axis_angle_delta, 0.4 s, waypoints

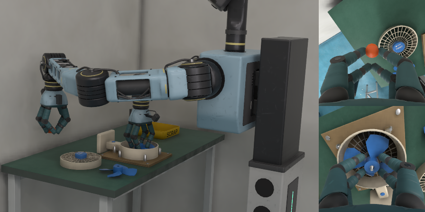R 416 -44 50, 0 0 -100, 25 97 0, 26, tips 19 -21 131, 19 21 131, -19 21 131, -19 -21 131. L 580 228 128, 0 0 -100, -42 -91 0, 20, tips 18 18 131, 19 -18 131, -19 -7 127, -19 6 128. Base. Camera -572 1534 532, 49 -85 -18, -86 -51 4

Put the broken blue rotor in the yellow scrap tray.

right position: 0.2 0.0 -0.1; gripper: 1.2; thumb: 0.0 0.8 0.0; index: 0.0 -0.7 0.0; middle: 0.0 -0.6 0.0; ring: 0.0 0.7 0.0
left position: 0.0 0.0 0.0; rotation: 0.97 -0.01 -0.25 0.1; gripper: 0.5; thumb: 0.0 -0.9 -0.3; index: -0.1 1.5 -0.6; middle: 0.0 0.2 -0.1; ring: 0.0 -0.2 -0.1
base: 0.0 0.0 0.0
